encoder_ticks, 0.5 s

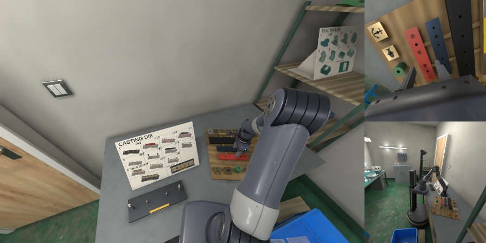R joints 14 43 94 0 43 -108, 482 -108 92, 1 0 -100, 100 7 1, 52. Torso joints 537. Base. Head 9 45. Camera 22 166 765, 70 11 -71, 16 -99 0
2212,2533,3117,2049,2538,814,52,537,0,0,2048,2150,2560

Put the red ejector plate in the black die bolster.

2212,2552,3138,2049,2497,768,52,537,0,0,2048,2150,2559
